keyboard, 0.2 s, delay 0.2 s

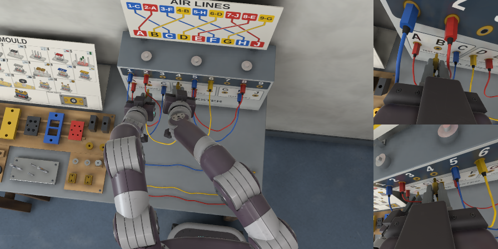R -33 1232 471, -6 67 74, 97 20 -10, 15. L -145 1319 480, 13 69 72, 99 -7 -11, 15. Base. Camera 1487, 0 96 28, 100 0 0

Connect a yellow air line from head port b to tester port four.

R> d1 w10 x15 L> d1 w10 x15
